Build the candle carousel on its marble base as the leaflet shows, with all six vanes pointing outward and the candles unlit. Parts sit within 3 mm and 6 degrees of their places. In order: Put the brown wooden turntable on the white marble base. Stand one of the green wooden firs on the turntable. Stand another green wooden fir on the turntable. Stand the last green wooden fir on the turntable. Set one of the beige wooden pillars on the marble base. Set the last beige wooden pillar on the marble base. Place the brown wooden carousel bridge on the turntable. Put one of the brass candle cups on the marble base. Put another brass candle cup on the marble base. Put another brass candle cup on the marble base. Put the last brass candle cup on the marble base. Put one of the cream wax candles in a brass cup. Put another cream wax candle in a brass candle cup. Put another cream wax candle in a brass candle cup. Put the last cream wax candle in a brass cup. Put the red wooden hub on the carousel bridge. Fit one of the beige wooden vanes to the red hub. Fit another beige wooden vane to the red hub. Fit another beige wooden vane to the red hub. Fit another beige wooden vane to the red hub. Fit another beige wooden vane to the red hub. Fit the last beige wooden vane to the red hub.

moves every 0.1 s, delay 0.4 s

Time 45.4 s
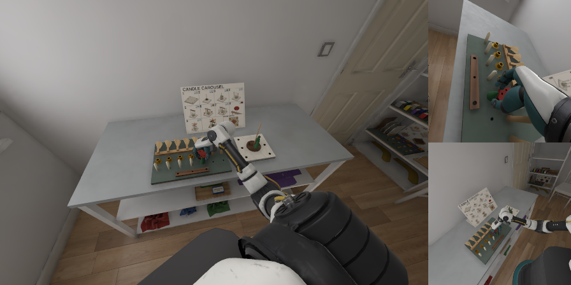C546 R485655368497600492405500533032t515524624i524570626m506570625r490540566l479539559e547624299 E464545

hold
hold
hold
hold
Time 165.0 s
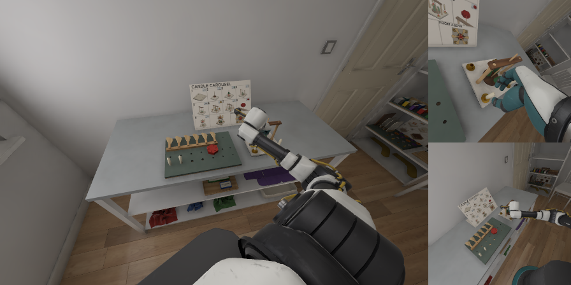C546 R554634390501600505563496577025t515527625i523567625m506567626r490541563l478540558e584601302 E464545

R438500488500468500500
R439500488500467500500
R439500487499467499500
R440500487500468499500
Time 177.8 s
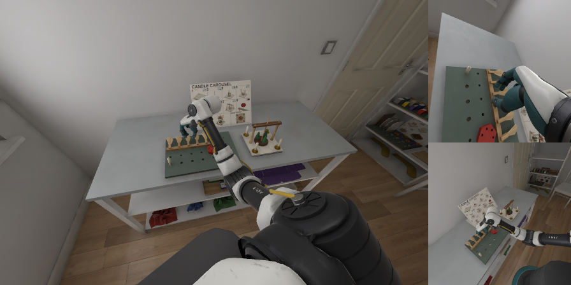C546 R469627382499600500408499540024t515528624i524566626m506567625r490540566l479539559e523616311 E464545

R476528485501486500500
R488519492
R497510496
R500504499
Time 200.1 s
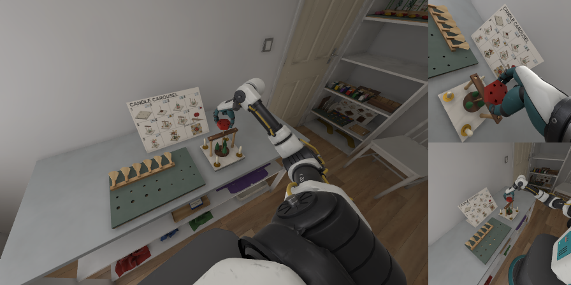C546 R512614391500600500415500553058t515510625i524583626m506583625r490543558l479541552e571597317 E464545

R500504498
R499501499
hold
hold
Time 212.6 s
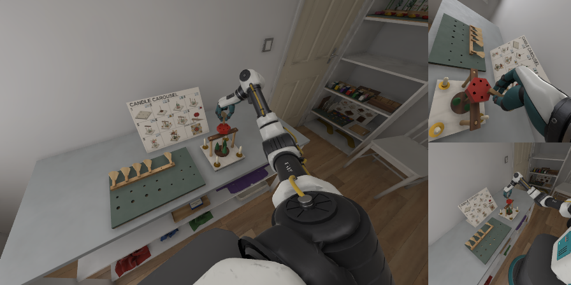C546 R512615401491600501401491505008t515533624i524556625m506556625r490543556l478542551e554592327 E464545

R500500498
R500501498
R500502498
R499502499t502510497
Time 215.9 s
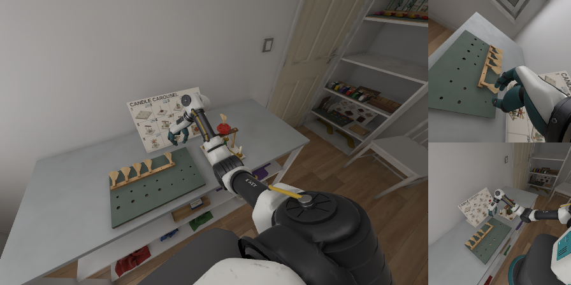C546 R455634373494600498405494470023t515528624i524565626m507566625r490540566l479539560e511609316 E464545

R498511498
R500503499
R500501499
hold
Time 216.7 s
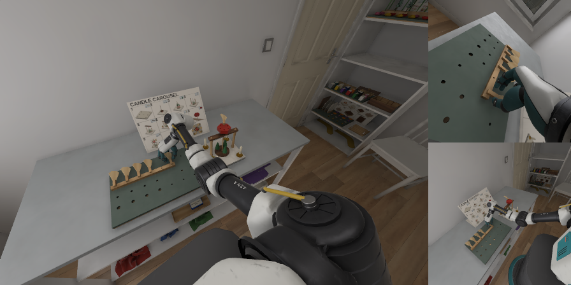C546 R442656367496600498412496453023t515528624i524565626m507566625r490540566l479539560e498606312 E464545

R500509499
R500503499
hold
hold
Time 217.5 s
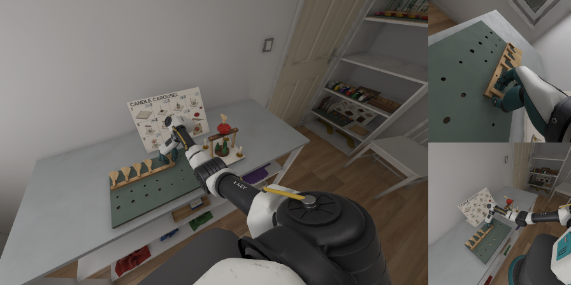C546 R442660367496600498412496453023t515528624i524565626m507566625r490540566l479539560e498606312 E464545

Rt500504500i500495500m500495500
Rt500504500m500496500
Rt500504499i499497499m500498499
Rt501513495i498493497m499494497r500500498l500500498
Rt502521492i498489496m499491495r500500497
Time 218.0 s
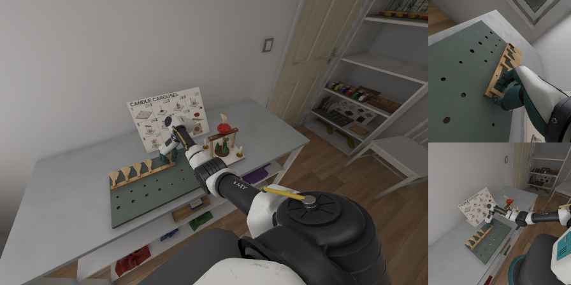C546 R442660367496600498412496453013t515533624i524560626m507561625r490540566l479539560e498606312 E464545

R500496499499500500500t502517493i499491496m499492496l501500497
R499492499497500499500t502517494i499490496r500500497
R499488500r500500497l501501498
R500484499499500499500t502518494m500492497l500500498
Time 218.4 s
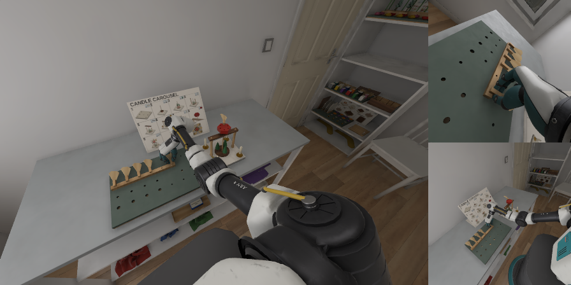C546 R442660367496600498412496453008t515535624i523558625m506558625r490540565l479539559e498606312 E464545

R504477500500501500500r500500497l500500498
R509468502500503500500
R517462505500509500500t502516494i498491497r500501497l500501498
R526460508500518500500t502515494i498492497m499492496l500501498
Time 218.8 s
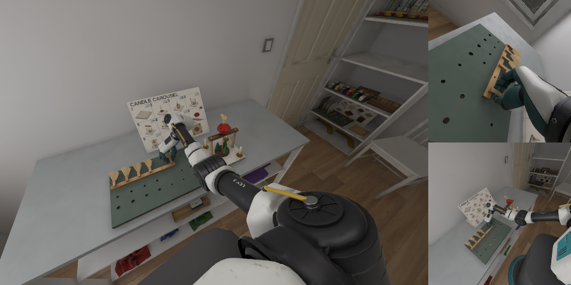C546 R442658367497600495412495453007t515536624i524557625m506558625r490540562l479540556e498604313 E464545

R532460509500524500500t502514495r500501498l500501498
R538461511500527501500t502513496m499493497l500501498
R544462513501529501500t502514495r499501499
R547464514501529500500t502515495
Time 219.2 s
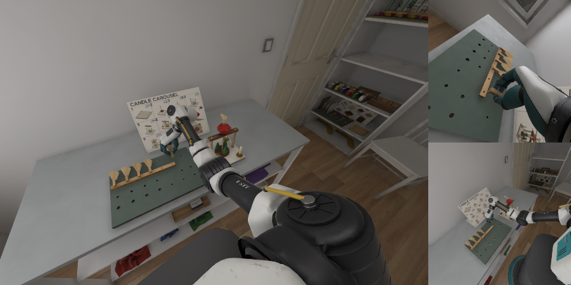C546 R446645369497600496409495459007t515536624i524557625m507558625r490540559l479540554e502606313 E464545

R548465515501528500500
R548466516501527500500r500502499
R549468516500526500500
R550470516500525500500
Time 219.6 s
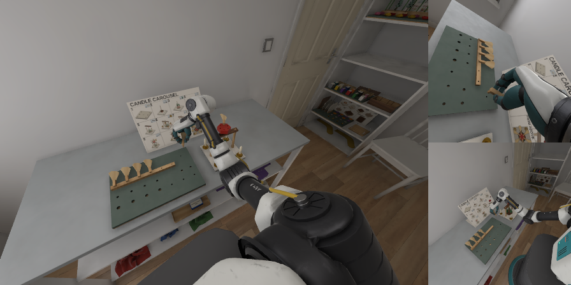C546 R462629375495600498400495497007t515535624i524557625m506558625r490541557l478541551e519613313 E464545

R551471516501524500500
R552473517501524500500
R551478517501525499500
R549487516501527499500
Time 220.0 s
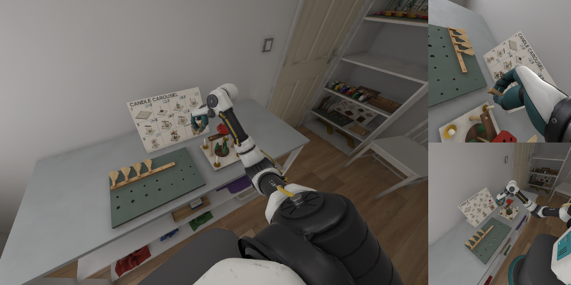C546 R485613383495600502409494541007t515535624i524557625m506558625r490543556l478542551e541611317 E464545

R544497514501527500500
R532508510501521500500
R520515506500513499500
R509514502500507499500
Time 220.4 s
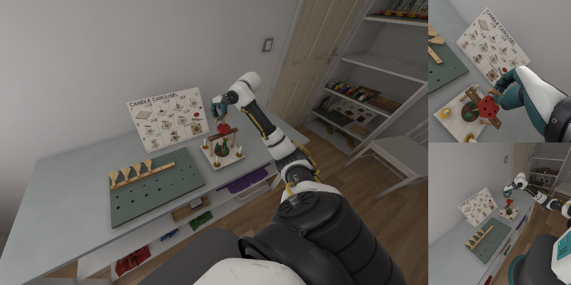C546 R508604391497600505430494571007t515535624i524557625m506558625r490543556l478542551e565600318 E464545

R502508500
R499503499
R499501499
hold
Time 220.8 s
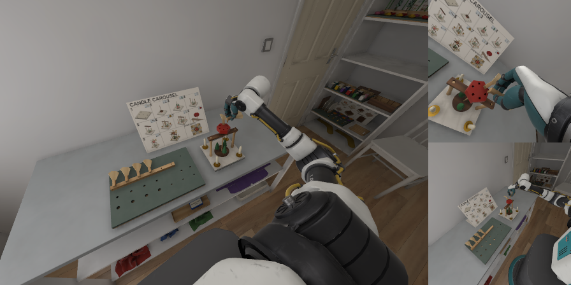C546 R520608395499600506452494587007t515535624i524557625m506558625r490543556l478542551e579592314 E464545

hold
hold
hold
hold
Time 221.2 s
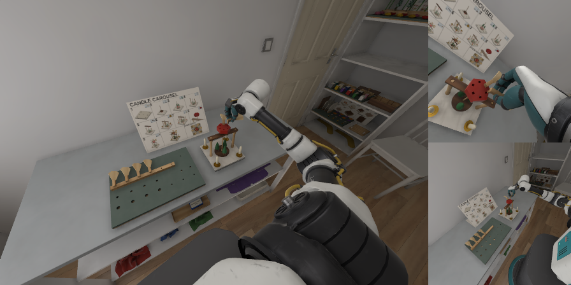C546 R521610395499600507453494588007t515535624i524557625m506558625r490543556l478542551e580593313 E464545

hold
R498502500501500499500
R497506501501500497500
R497507500
R498506499
R500507499
R500506499
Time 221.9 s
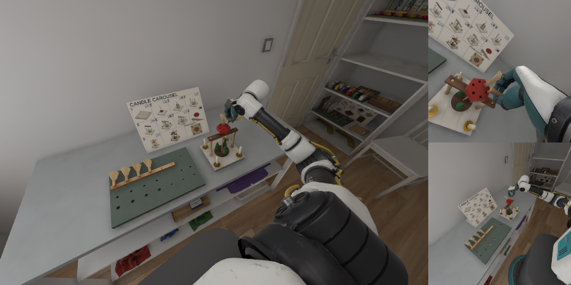C546 R520611396500600507453493588007t515535624i524557625m506558625r490543556l478542551e579594313 E464545

hold
R499500499
hold
hold
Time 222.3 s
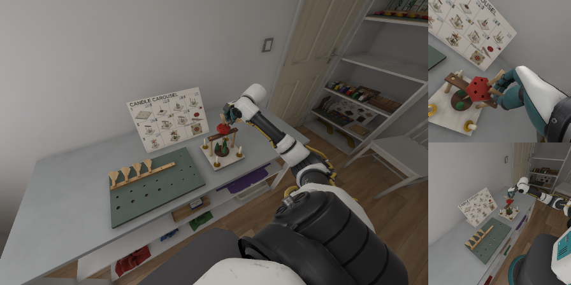C546 R520615396502600507452494588007t515535624i524557625m506558625r490543556l478542551e577598312 E464545

hold
R499499499
R499501499
R499502499
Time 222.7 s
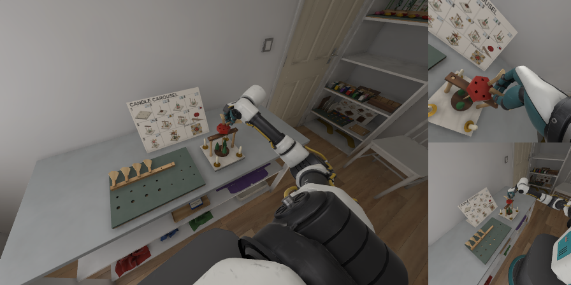C546 R520616396501600507452494588007t515535624i524557625m506558625r490543556l478542551e576599311 E464545

R499502499500499500500
R498500500500493500500
R497498502500486500500
R496498504500481500500
R494498505500477500500
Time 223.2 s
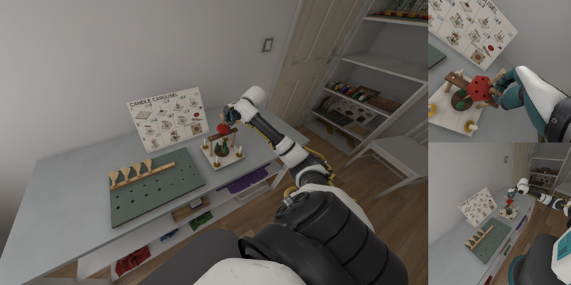C546 R520617396502600507452494588007t515535624i524557625m506558625r490543556l478542551e576599311 E464545

R493498505500474500500
R492498505500472501500
R492498504501472501500
R492498503501472500500
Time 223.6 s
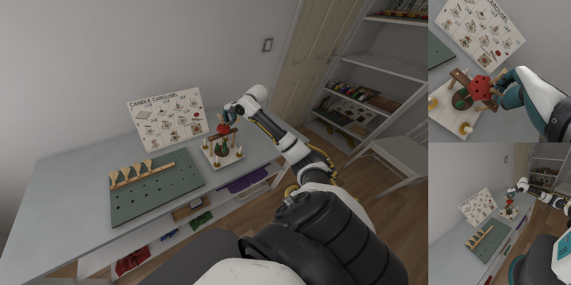C546 R519617398500600507434495575007t515535624i524557625m506558625r490543556l478542551e577597313 E464545

R492498502500473499500
R492498501500475500500
R493498500501478500500
R495498499501483500500
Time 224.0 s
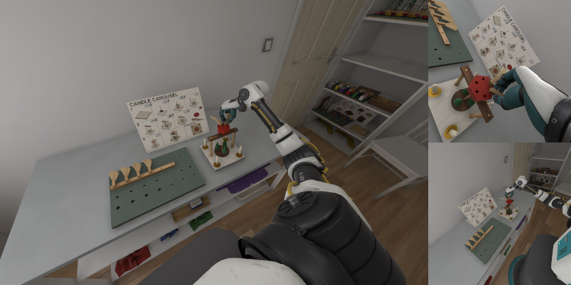C546 R516617400497600507412494547007t515535624i524557625m506558625r490543556l478542551e571596318 E464545

R497497498500490500500
hold
hold
hold
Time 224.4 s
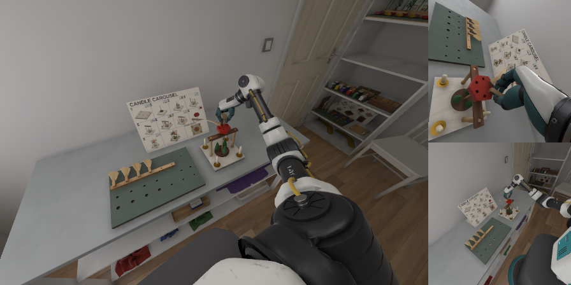C546 R513617401494600505401494508007t515535624i524557625m506558625r490543556l478542551e558594325 E464545

hold
Rt501511496i498494498m500495497
R500496498t500504499i499498499m500498499
Rt500499500i500501500m500501500
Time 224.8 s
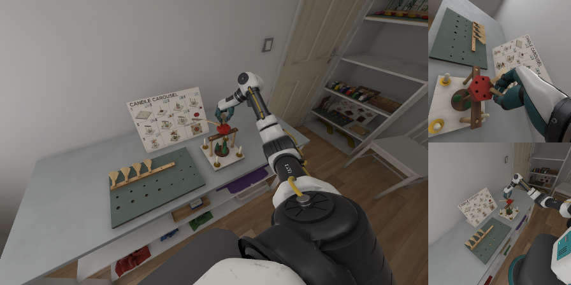C546 R512617400494600505400494502007t515535624i524557625m506558625r490543556l478542551e555593326 E464545

R500496498t500497500i501503500m500503500
R500491499t500495500i501505500m500505500
R500484499t500494500i500507500m500507500r500498503l500500503
R500478498r500499503l500499503
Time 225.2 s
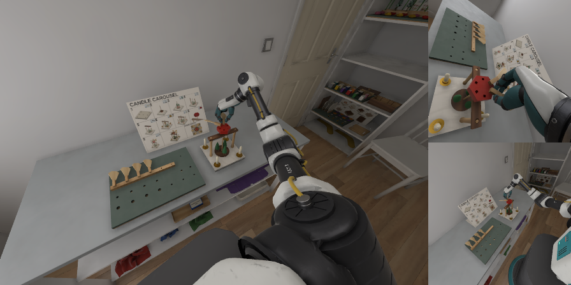C546 R512617400494600505400494503008t515535624i523557625m506558625r490543556l478542551e555593326 E464545

R500477498t501498500m500503500r500498506l501498506
R500484498r500499503l500499504
hold
Rr500500502l500500502
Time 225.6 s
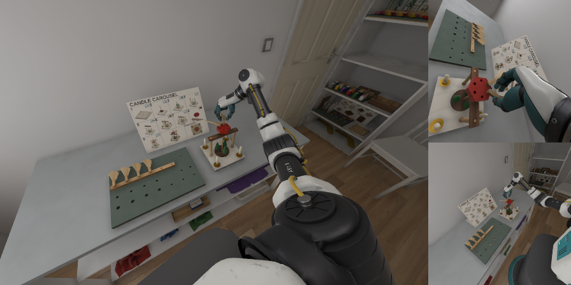C546 R512614401494600505400494503018t514530624i524563625m506563625r490543556l478541551e555592327 E464545

hold
Rr500500502
R499498498r500500502l501500501 B501505502
Rr500500502 B503515506
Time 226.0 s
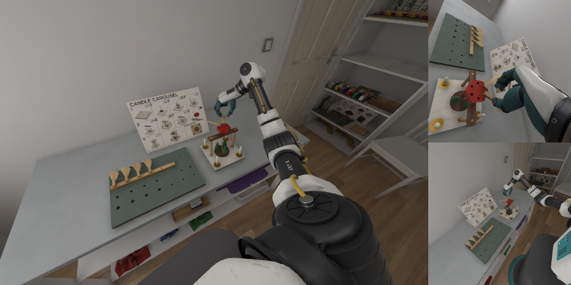C546 R512608400494600505400494503023t515528624i524566625m506566625r490541561l478540557e554590328 E464545

B505527511
Rr500499501l500499501 B506537516
Rr500499501 B508546519
B509552522
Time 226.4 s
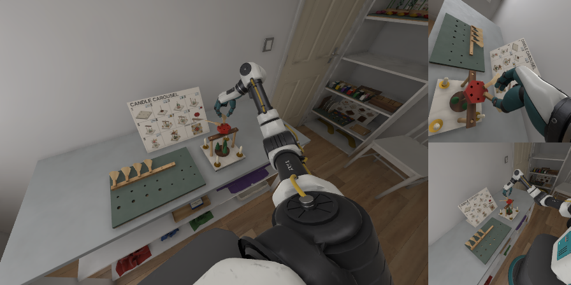C547 R512608400493600505400493503023t515528624i524566625m506566625r490541564l478540559e554590328 E464545

B510558524
B510562526
B510564527
B511565528
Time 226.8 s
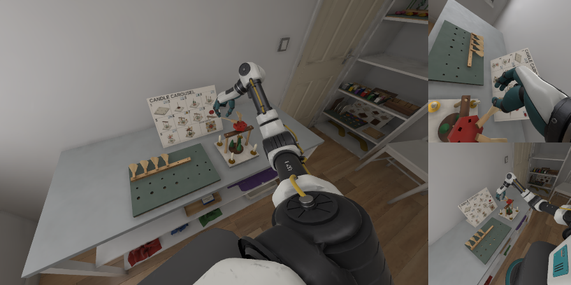C547 R511607400494600505400494503023t515528624i524566625m506566625r490540566l478539560e557590329 E464545

B511563527
B510560525
B509554523
B508547520
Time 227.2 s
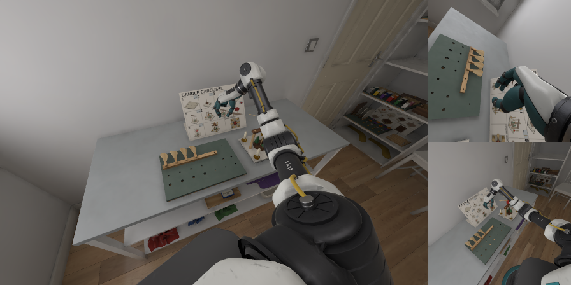C547 R512608400494600505400494503023t515528624i524566625m506566625r490540566l478539560e558590329 E464545

B506538516
B505529512
B503518508
B501508503
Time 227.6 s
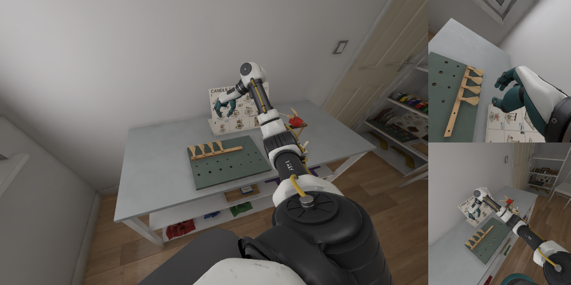C546 R513607401494600505400494503023t515528624i524566625m506566625r490540566l478539560e559590329 E464545

hold
hold
hold
hold
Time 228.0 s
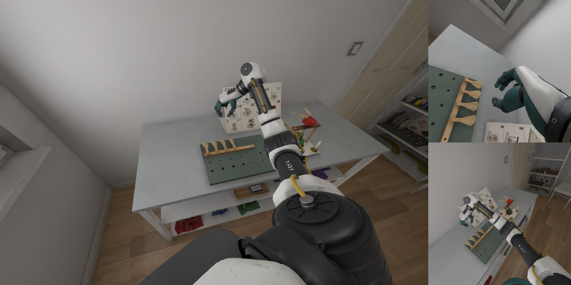C546 R513608401494600505400494503023t515528624i524566625m506566625r490540566l478539560e557590329 E464545

hold
hold
hold
hold
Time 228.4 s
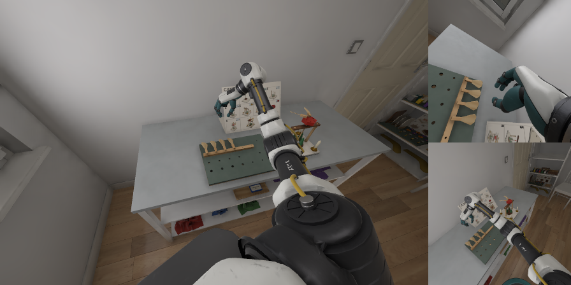C547 R512608401494600505400493503023t515528624i524566625m506566625r490540566l478539560e554590328 E464545

hold
hold
R493508494500499500500
R486520490500497500500
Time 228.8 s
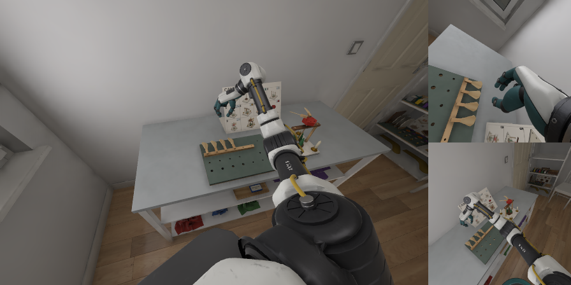C546 R512608400494600505400494503023t515528624i524566625m506566625r490540566l478539560e554590328 E464545

R478533486499492499500
R473541484498487499500
R471547482497485499500
R472547481498486499500
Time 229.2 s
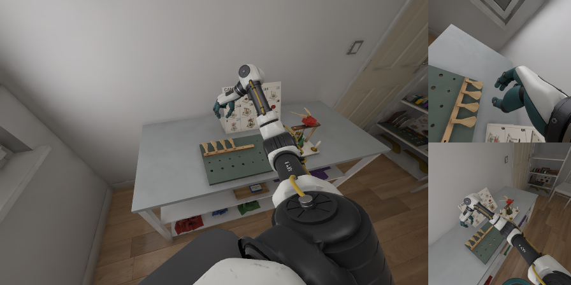C546 R510611399494600504400494502023t515528624i524566625m506566625r490540566l478539560e554591328 E464545

R474548481499490499500
R476548481499494500500
R482543486
R489536491
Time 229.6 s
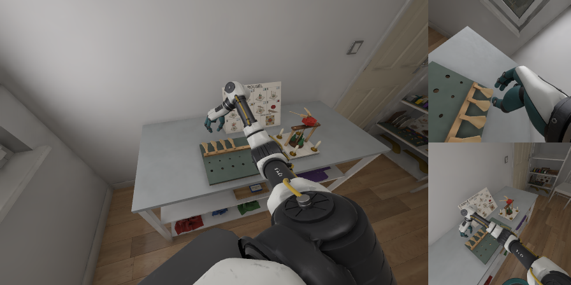C546 R499630393495600500402495483023t515528624i524566625m506566625r490540566l478539560e545599325 E464545

R495523495
R499511498
R500503499
R500500499
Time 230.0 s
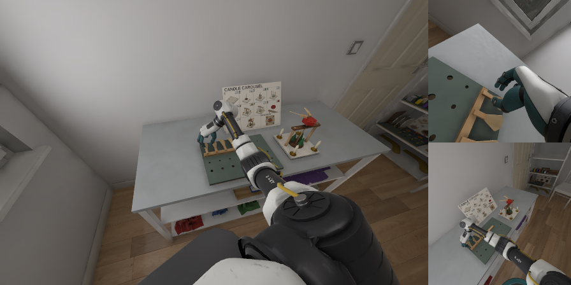C546 R490650386495600498403495476023t515528624i524566625m506566625r490540566l478539560e537607320 E464545

hold
hold
hold
R500505499
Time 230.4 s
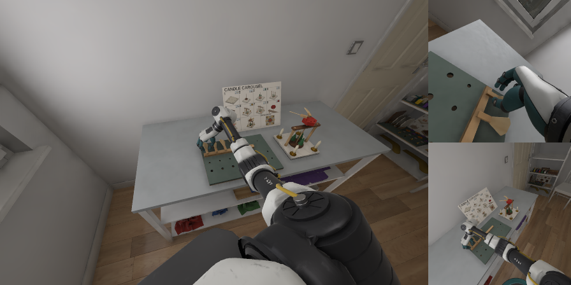C546 R489655386495600498403495476023t515528624i524566625m506566625r490540566l478539560e535609319 E464545

R501511499
R500509498
R500503498
hold
hold
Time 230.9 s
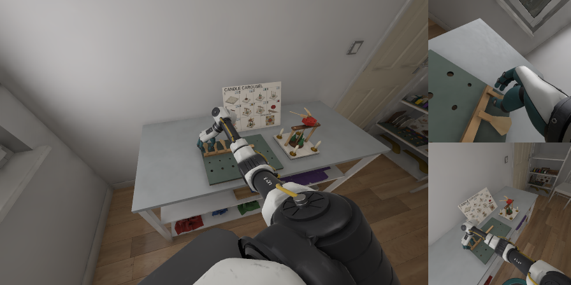C546 R490658386495600499403495476023t515528624i524566625m506566625r490540566l478539560e535609319 E464545

R499498499
hold
hold
Rt500505500i500496500m500495500
Rt500509500m500491500
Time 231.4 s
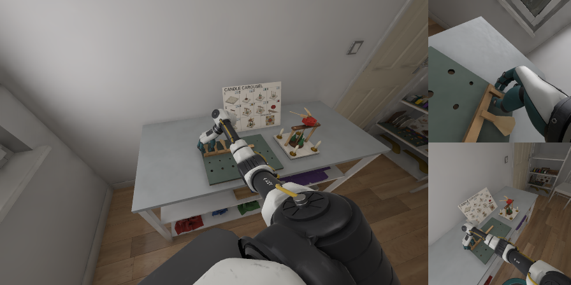C546 R490660386495600499403495476023t515528624i524566625m506566625r490540566l478539560e534609319 E464545

R501498498t500504500i500496500m500496500
Rt500503500i500496500m500495500
Rt500498500i500496500
Rt500499500i500499500m499500500
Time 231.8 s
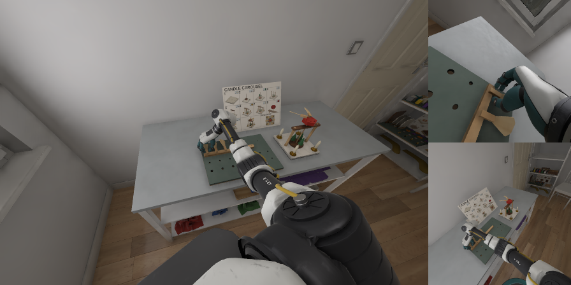C546 R490660386495600499403495476019t515530624i524564625m506564625r490540566l478539560e534609319 E464545

Rt501513496i499496498m500496497r500500499l501501499
Rt502525491i498490496m499490495r500500497l501500497
Rt503529487i497486494m499486493l501500497
R499494499499501499500t503526488r500500497l501500497
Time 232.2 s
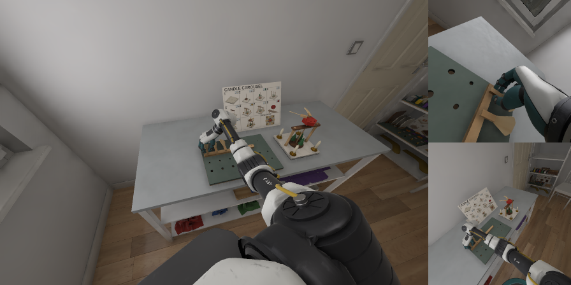C546 R490660386495600499403495476011t515533624i524560625m506558625r490540566l478539560e534609319 E464545

R499489500497501499500t503525489i498487495r500500497l501500497
R498484500t503524490
R500479500499501500500t503523490i499488495m501488494r500500497l500500498
R508469502500506500500t503521491i498490496m501489495r500501497l500500498
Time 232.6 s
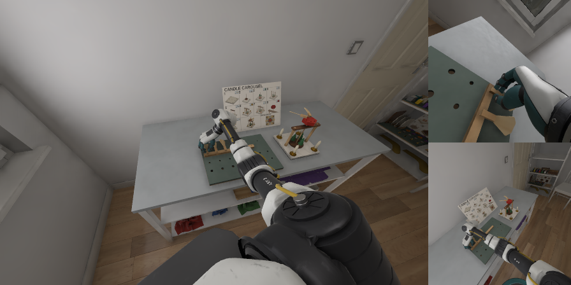C546 R490660386495600498403495476006t515537623i523558624m505558624r490540563l479539557e534609319 E464545

R518458507501514500500t502520492m500490495l500500498
R530454514501521500500t501518493i498491497m499491496r500501498l500501498
R539456519501524501500t501517493i499492497
R546460523501526501500t501517494r499501498
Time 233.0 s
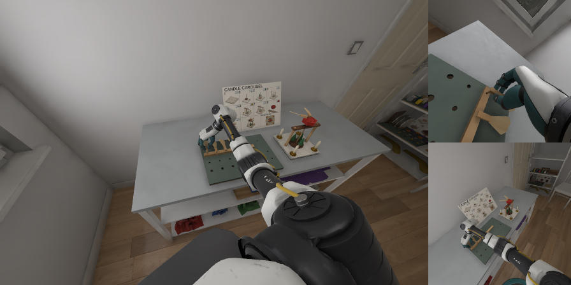C546 R490653386495600496403495478006t515536624i524558624m506558624r490540560l479539554e534608320 E464545

R549465525501526501500t501516494l500501499
R550466525501527501500t501517494r499501499
R550467524501528500500
R551466525502530500500r500502499l500501499
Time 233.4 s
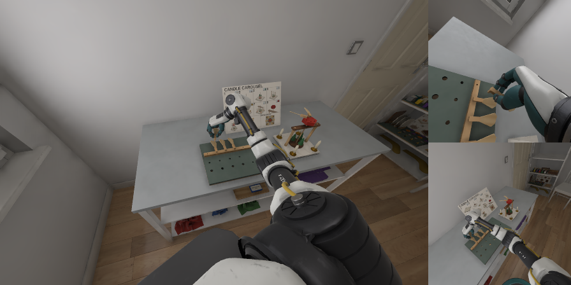C546 R502636393495600499400495505007t515536623i523558625m506558625r491541557l479540552e551604320 E464545

R550466524502531500500
R549466524502531499500
R545468522502529499500
R536473518501520500500
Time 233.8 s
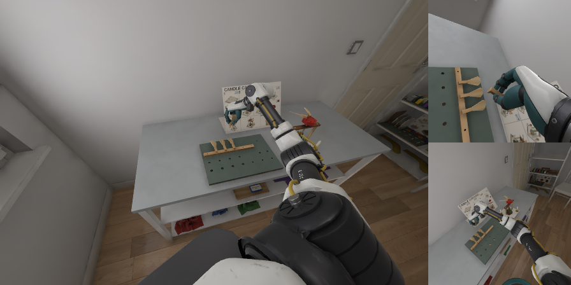C546 R526620406494600503413493549007t515536624i524558624m506558625r490542556l478541551e569594320 E464545

R524481513501510500500
R511490506
hold
R500498498
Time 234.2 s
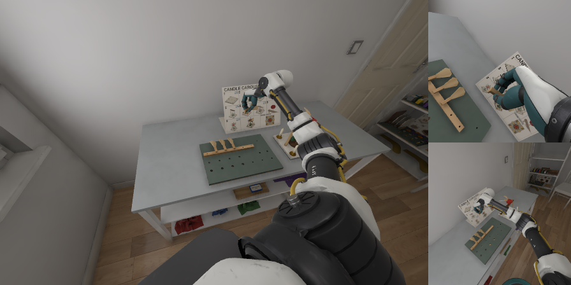C546 R546607417497600507442492581007t515536624i524558624m506558625r490543555l478542550e579584319 E464545

hold
hold
hold
hold
hold
